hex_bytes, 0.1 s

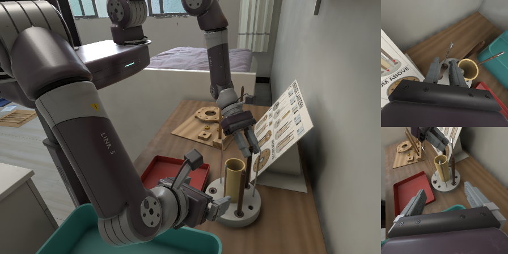R 16 372 333, 47 57 68, 82 1 -57, 94. L 168 409 522, 34 65 -68, -90 0 -44, 27. Base. Camera 598, -2 52 86, 100 4 0

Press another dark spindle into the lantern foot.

8017FB7FC8008008000007FD8097FD800800800A44800800800
